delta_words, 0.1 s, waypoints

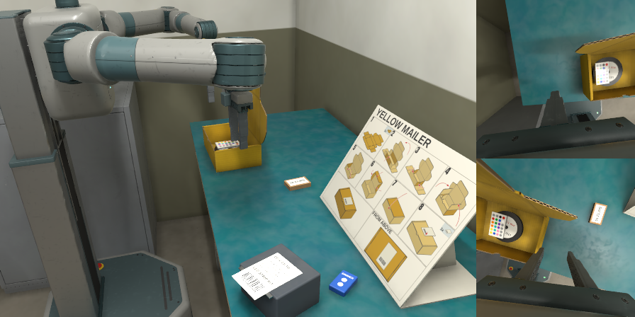R -20 487 1129, 0 100 0, 38 0 -92, 60. L -128 469 1513, 0 100 -1, 25 -1 -97, 0. Base. Camera 612, -2 44 90, 100 5 0

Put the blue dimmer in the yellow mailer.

R right 29 near 91 ccw 4 open 1 L right 0 ccw 1 B500500500
